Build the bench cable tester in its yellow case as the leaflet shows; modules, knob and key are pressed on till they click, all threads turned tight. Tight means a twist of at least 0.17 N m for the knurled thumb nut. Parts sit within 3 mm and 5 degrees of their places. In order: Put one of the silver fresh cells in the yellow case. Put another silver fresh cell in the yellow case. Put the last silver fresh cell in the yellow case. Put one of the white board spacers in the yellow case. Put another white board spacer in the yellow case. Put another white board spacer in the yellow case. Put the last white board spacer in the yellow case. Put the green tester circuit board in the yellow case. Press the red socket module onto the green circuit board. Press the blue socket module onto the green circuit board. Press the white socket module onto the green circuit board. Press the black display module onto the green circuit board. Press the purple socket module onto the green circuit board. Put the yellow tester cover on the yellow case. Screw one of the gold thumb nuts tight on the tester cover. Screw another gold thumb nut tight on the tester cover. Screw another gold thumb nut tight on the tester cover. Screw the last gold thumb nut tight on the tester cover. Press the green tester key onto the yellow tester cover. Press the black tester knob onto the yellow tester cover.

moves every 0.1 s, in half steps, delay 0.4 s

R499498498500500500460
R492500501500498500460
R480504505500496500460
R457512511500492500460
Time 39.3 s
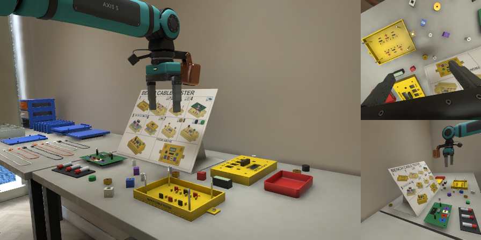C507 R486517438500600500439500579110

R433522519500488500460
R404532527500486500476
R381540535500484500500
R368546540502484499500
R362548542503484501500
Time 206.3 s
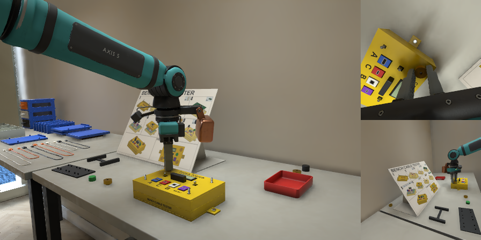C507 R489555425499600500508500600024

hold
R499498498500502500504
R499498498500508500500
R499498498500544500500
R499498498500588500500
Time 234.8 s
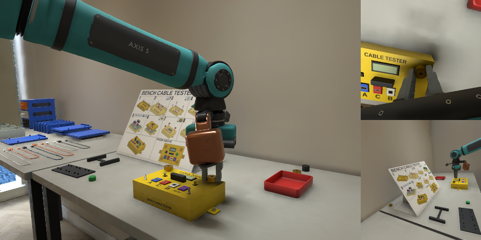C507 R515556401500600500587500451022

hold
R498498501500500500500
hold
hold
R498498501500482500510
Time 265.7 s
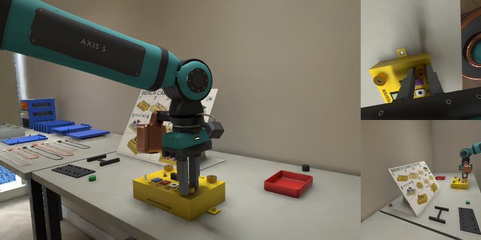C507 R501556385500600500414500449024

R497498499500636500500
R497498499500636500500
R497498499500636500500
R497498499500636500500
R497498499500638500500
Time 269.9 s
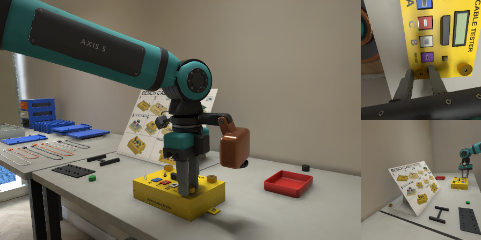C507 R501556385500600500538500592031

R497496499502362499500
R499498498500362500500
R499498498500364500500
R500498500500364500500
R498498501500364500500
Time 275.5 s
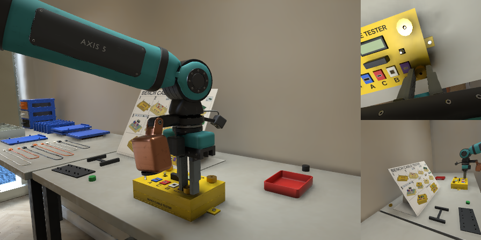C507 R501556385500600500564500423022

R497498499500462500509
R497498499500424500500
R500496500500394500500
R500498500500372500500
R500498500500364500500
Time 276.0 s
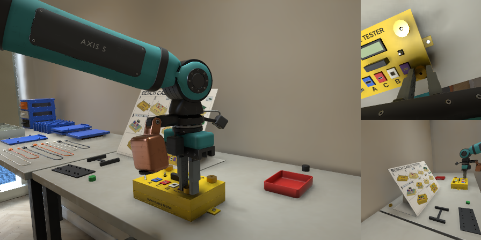C507 R501556385500600500569500427031

R497498499500364500500
R497498499502364499500
R497496499502364499500
R497498499501362497500
R497498499499362498500
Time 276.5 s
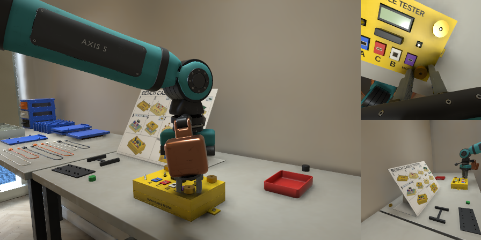C507 R501556385499600500600501506031

R497498499499362498500
R500498500500364500500
R500498500500364500500
R499498498500364500500
R497498499502364499500
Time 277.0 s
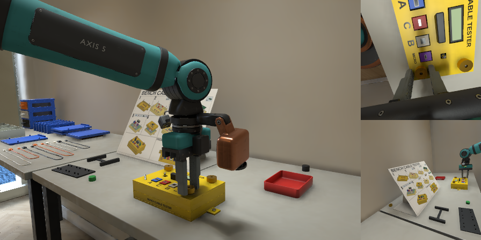C507 R501556385500600500547500588031

R497496499502364499500
R497496499502364499500
R499498498500364500500
R499498498500364500500
R500498500500362500500
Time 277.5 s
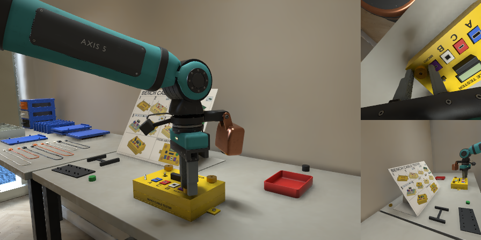C507 R501556385500600500451500587031

R498498501500362500500
R498498501500362500500
R497498499500364500500
R499498498500364500500
R499498498500364500500
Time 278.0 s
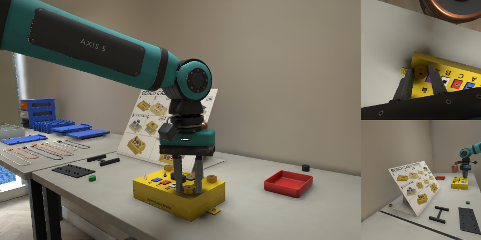C507 R501555385500600500400500504031

R499498498500364500500
R500498500498364501500
R498498501498364501500
R498498501500364500500
R497498499500384500500
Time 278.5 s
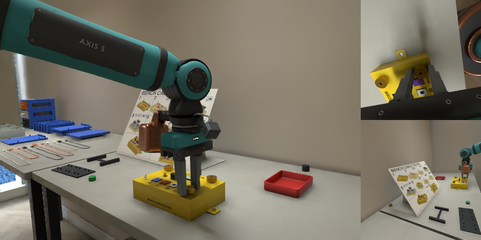C507 R501556385500600500443501418031

R499498498500426500500
hold
R498498501500492500500
hold
R497496499
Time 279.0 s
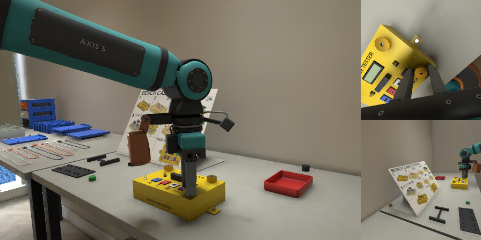C507 R501556385500600500529500404031

hold
R499498498
R499498498500502500485
R497498499500514500500
R497498499500534500500
R497498499500570500500
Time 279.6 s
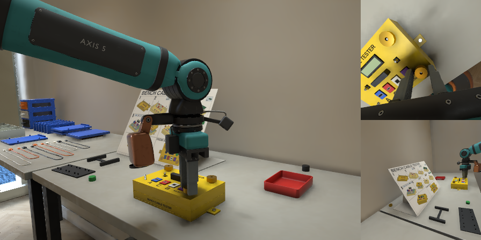C507 R501555385500600500532500405031

R497498499500604500491
R497498499500626500500
R497498499500634500500
R497498499500636500500
R497498499500636500500
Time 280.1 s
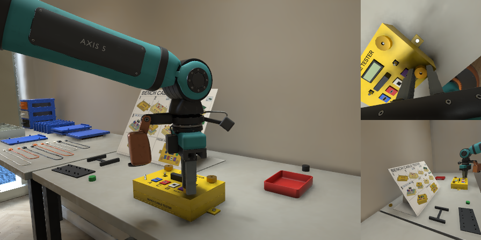C507 R501555385500600500508500400024

R497498499500636500500
R497498499500636500500
R497498499500638500500
R497498499500638500500
R497498499500638500500
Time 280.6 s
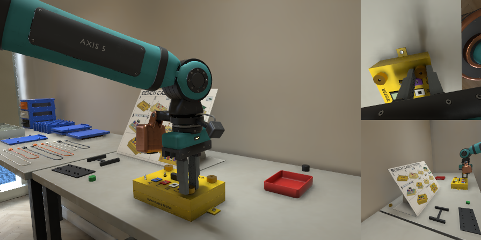C507 R501555385500600500421500439024

R497498499500636500500
R497498499500636500500
R497498499500636500500
R497498499500636500500
R497498499500636500500
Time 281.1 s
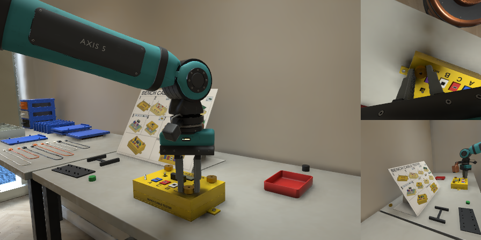C507 R501556385500600500410500544024

R497498499500636500500
R497498499500638500500
R497498499500638500500
R497498499500638500500
R497498499500636500500
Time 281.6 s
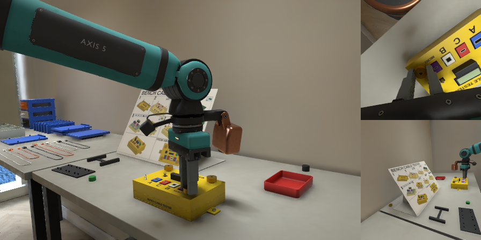C507 R501556385500600500479500598024

R497498499500636500500
R497498499500636500500
R497498499500636500500
R497498499500638500500
R497498499500638500500
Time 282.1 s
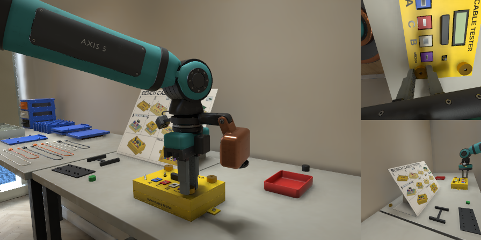C507 R501556385500600500578500562024

R497498499500638500500
R497498499500636500500
R497498499500620500500
R497498499500578500500
hold
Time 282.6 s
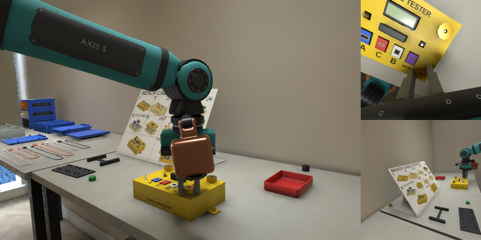C507 R501556385500600500594500466024

hold
hold
hold
R497498499500484500510
R497498499500462500507
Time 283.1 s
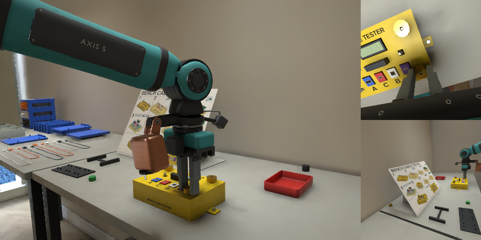C507 R501556385500600500563500422024

R498498501500424500500
R500498500500392500500
R500498500500370500500
R499498498499364498500
R497498499499362498500
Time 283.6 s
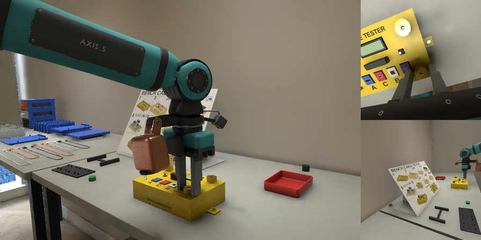C507 R501556385500600500572500430031

R497498499499362498500
R497496499500362500500
R500496500500362500500
R499496498500362500500
R497498499502362499500
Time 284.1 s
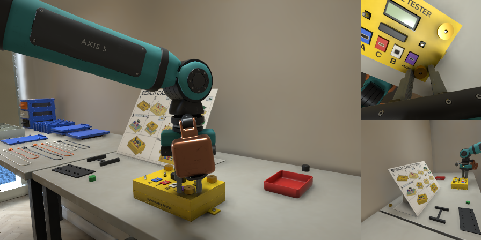C507 R501556385500600500598500517031

R497498499502362499500
R497498499502362499500
R500498500500362500500
R500498500500364500500
R498498501500364500500
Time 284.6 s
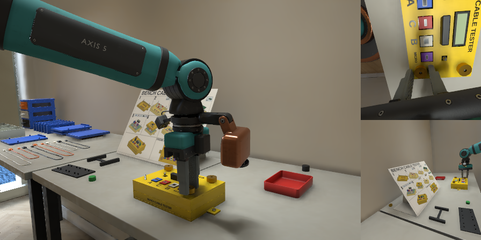C507 R501555385500600500527500596031

R497498499500362500500
R497498499500376500500
R499498498500416500500
hold
hold
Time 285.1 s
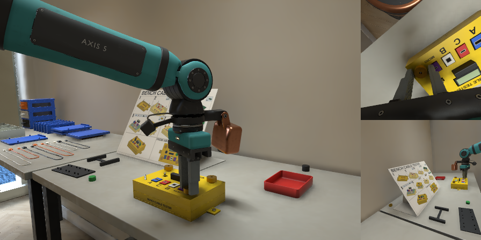C507 R501555385500600500440500580031

hold
R497498499502500499500
hold
hold
R499498498500500500500
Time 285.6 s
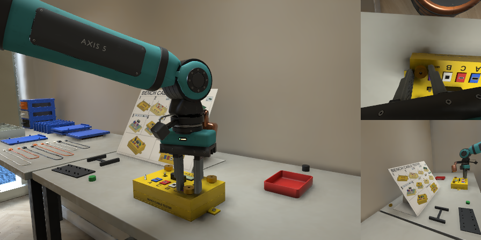C507 R501555385500600500410500544031

R500498500500506500485
R500498500500520500500
R498498501500542500500
R497498499500574500500
R497498499500602500500
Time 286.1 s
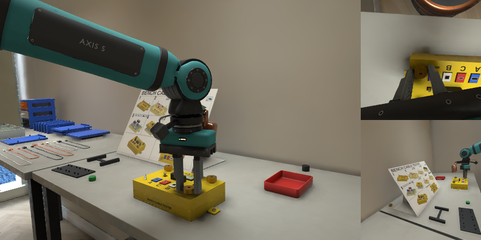C507 R501556385500600500410500544031

R497498499500618500500
R497498499500624500500
R497498499500624500500
R497498499500624500500
R497498499500624500500
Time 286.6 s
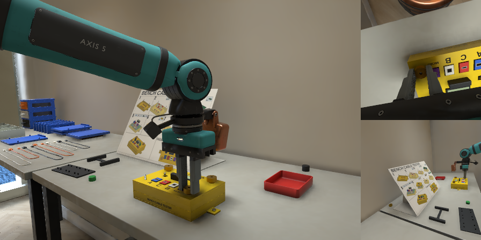C507 R501556385500600500439500579022

R497498499500624500500
R497498499500624500500
R497498499500612500500
R497498499500576500500
hold
